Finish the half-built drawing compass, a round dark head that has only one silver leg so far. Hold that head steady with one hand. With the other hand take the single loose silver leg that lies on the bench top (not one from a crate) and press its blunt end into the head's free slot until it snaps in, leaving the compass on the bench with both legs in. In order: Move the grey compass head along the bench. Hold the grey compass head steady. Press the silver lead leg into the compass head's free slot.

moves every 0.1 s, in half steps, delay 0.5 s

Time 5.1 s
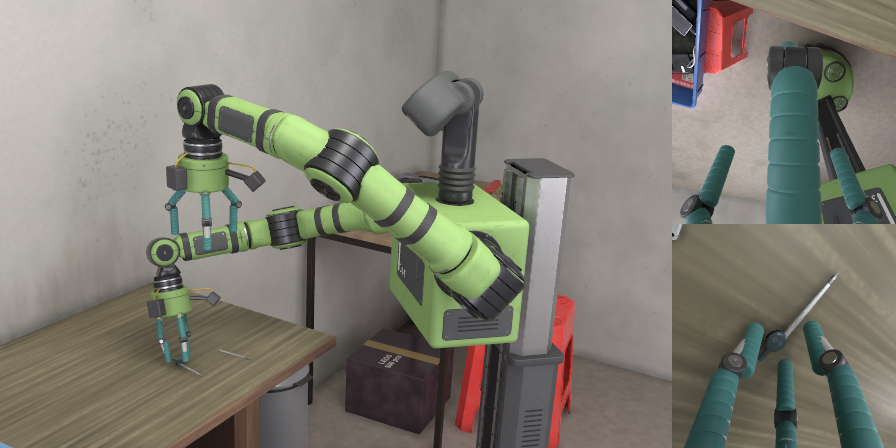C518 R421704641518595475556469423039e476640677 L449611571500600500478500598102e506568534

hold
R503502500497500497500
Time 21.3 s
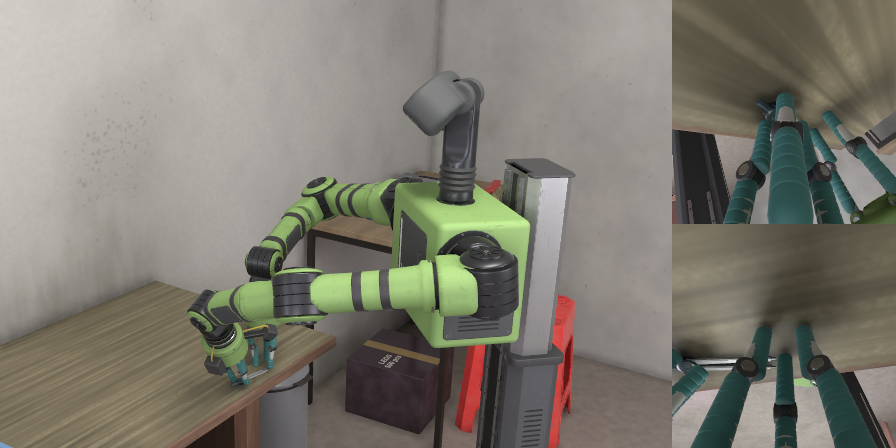C518 R466706644500600500519500598024e496631705 L456705624519585548433475570022e490628551

R513482513 L501502498
R510460510
R508440509 L501500498500500500516
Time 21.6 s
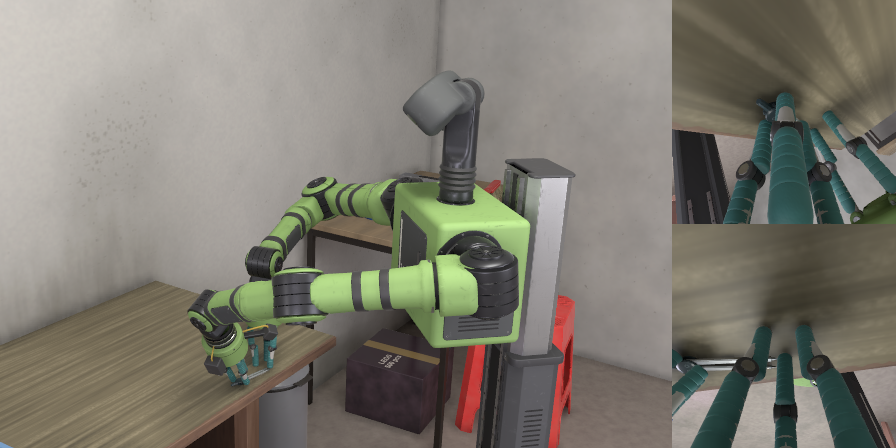C518 R466706644500600500519500598024e496631705 L456705624519585548433475570022e490628551

R506420508
R505410507
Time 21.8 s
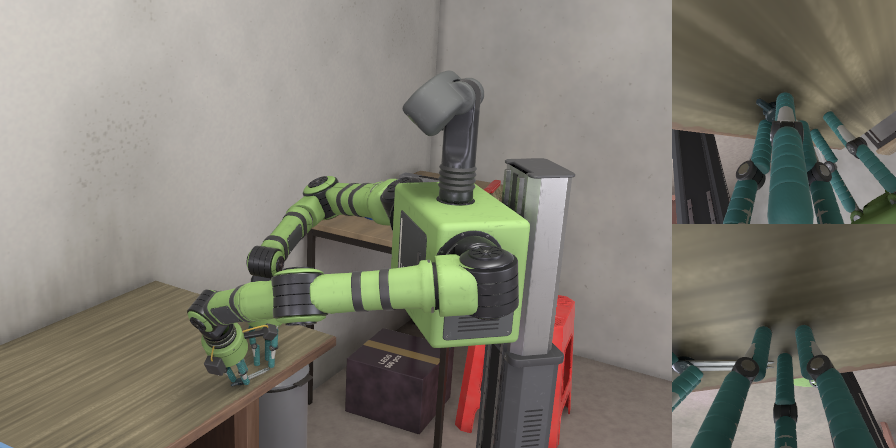C518 R467706645500600500519500598024e497630706 L456705624519585548433475570022e490628551

R503414505
R503428505 L498498499
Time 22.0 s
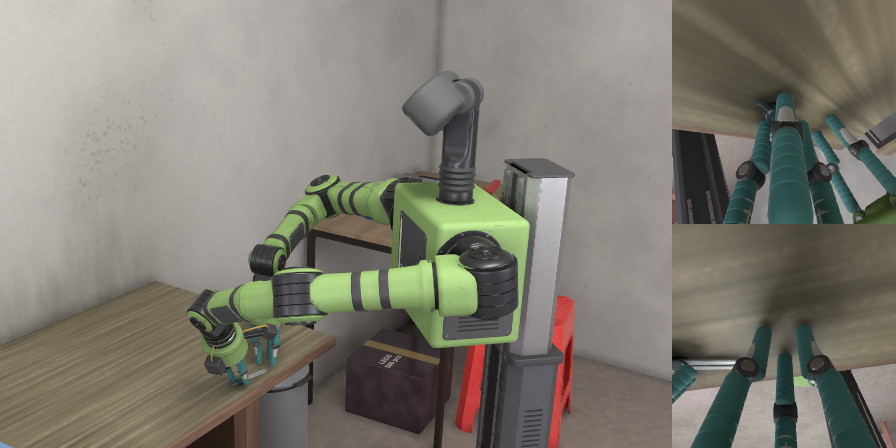C518 R468705647500600500519500598024e498629707 L456705624519585548433476570022e490628551

R503448503 L497488495
R503466503 L493472486
